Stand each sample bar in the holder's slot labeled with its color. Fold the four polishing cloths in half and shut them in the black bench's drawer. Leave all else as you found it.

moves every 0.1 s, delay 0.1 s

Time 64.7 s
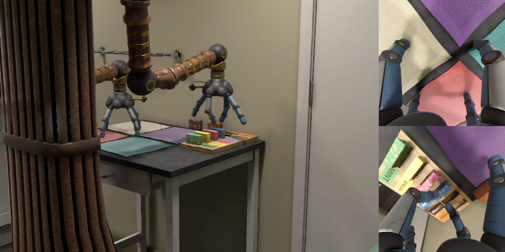C512 R530602784502600503566496575030t500476678i636500665m500525678r364500665e455553710 L421622819500600500575500434195t500610679i610500679m500390679r390500679e356558737

R497498526511496492500i505500496r495500496e495503490
R496500527512496491500t500499500i503500497
R496500528512496491500i502500498r498500499
R497500528512496491500
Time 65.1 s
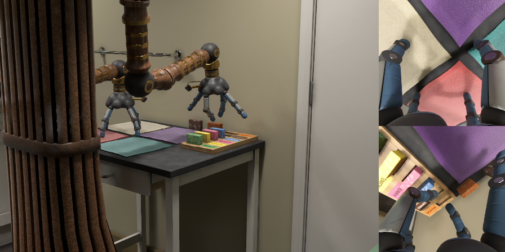C512 R529601796513597518559478577035t500473679i645500659m500528679r354500658e453554706 L421622819500600500575500434195t500610679i610500679m500390679r390500679e356558737

R497500528512496491500i504500496
R497501528512496491500r499500499
R497504527511497493500
R498509525508498495500
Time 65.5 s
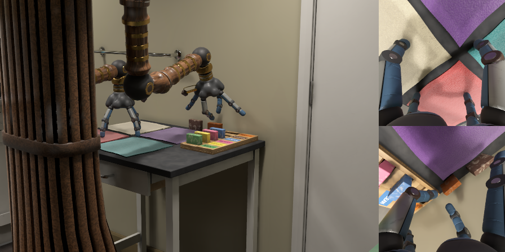C512 R528601809524591535551458575036t500473679i643500660m500528679r355500659e453556700 L421622819500600500575500434195t500610679i610500679m500390679r390500679e356558737

R500512521
R501511516502499499500r498500498
R501508509
hold
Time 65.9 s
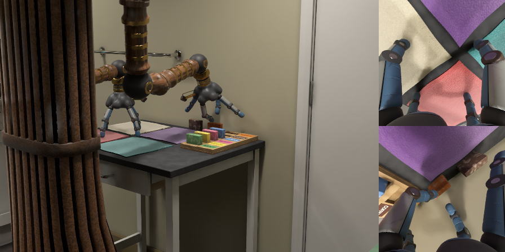C512 R528605819527587541547451573036t500473679i643500660m500528679r356500659e452555703 L421622819500600500575500434195t500610679i610500679m500390679r390500679e356558737

hold
hold
hold
hold
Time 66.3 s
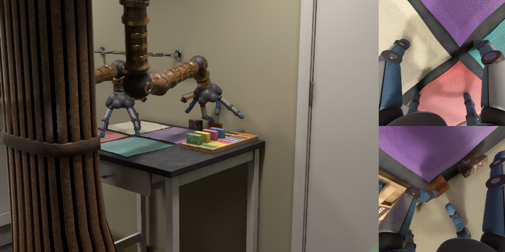C512 R528606820527587542547450573036t500473679i643500660m500528679r356500659e452555703 L421622819500600500575500434195t500610679i610500679m500390679r390500679e356558737

R500502500
R500503500
R500504500500501500500
R500504500
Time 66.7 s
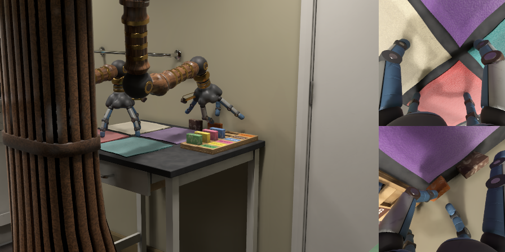C512 R528607820527587542547450573036t500473679i643500660m500528679r356500659e452555704 L421622819500600500575500434195t500610679i610500679m500390679r390500679e356558737

R500504500
R500505500
R500505500
R500505500500501500500
